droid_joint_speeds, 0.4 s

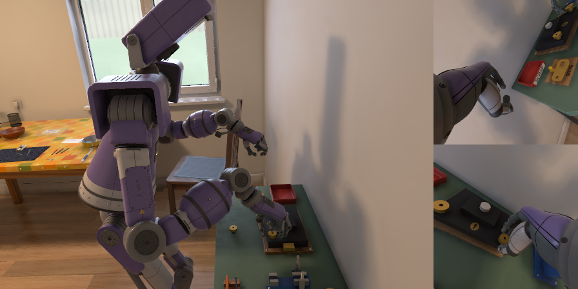R joints 16 30 -22 125 5 -80 39, 401 -179 61, 0 1 -100, 100 -9 -1, 31, tips 15 24 124, 24 70 126, 7 70 126, -10 41 66. L joints 4 35 4 127 43 -56 -22, 418 238 125, 34 4 -94, -77 59 -25, 9, tips 17 -30 106, 18 -64 107, 6 -44 74, -10 -40 66. Torso joints 493. Base. Camera 266 -961 686, -2 92 -38, 100 -1 -6

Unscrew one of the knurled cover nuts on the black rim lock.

[0.27, -0.86, -0.07, -0.45, -1.30, -1.10, 1.27, 0.78, 0.000, 0.014, 0.000, 0.000, -0.015, 0.000, 0.000, -0.013, 0.000, 0.000, 0.000, 0.000, 0.00, 0.00, 0.00, 0.00, 0.00, 0.00, 0.00, 0.90, 0.000, 0.000, 0.000, 0.000, 0.000, 0.000, 0.000, 0.000, 0.000, 0.000, 0.000, 0.000, 0.000, 0.000, 0.000, 0.000]
